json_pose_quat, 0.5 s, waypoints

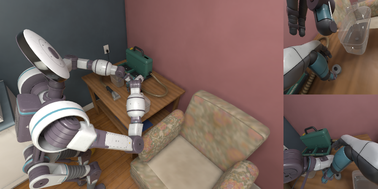R 751 203 937, -1 79 -62, 100 1 0, 119, tips 21 -14 152, 30 130 154, 6 130 154. L 760 234 780, 0 -1 -100, -80 60 0, 66, tips 22 -15 153, 30 -101 155, 6 -101 155. Base. Camera 119 -726 1797, 45 57 -68, 79 -62 0
{"right": {"position": [0.751, 0.203, 0.937], "rotation": [0.312, -0.631, -0.640, -0.308], "gripper": 0.119, "thumb": [0.021, -0.014, 0.152], "index": [0.030, 0.130, 0.154], "middle": [0.006, 0.130, 0.154]}, "left": {"position": [0.760, 0.234, 0.780], "rotation": [0.003, 0.447, -0.895, 0.001], "gripper": 0.066, "thumb": [0.022, -0.015, 0.153], "index": [0.030, -0.101, 0.155], "middle": [0.006, -0.101, 0.155]}, "base": [0.000, 0.000, 0.000]}

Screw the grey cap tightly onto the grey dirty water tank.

{"right": {"middle": [0.006, 0.130, 0.155]}, "left": {"position": [0.757, 0.234, 0.722], "index": [0.030, -0.101, 0.154], "middle": [0.006, -0.100, 0.154]}}
